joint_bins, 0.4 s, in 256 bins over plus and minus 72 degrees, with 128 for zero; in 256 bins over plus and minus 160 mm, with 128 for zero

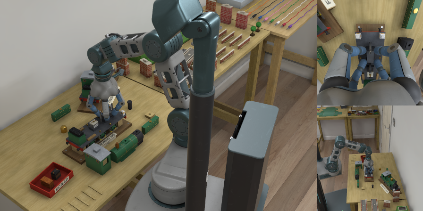R joints 88 -75 16 106 0 58 -132, 426 -251 95, 0 0 -100, -49 87 0, 37, tips 0 -28 157, 28 0 157, 0 28 157, -27 0 157. Torso joints 576. Base. Camera -258 888 1121, 30 -74 -60, -93 -37 -1

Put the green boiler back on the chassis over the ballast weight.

125 131 116 125 128 143 151 138 128 110 128 147 128 128 128 145 128 109 128 128 128 128 128 128
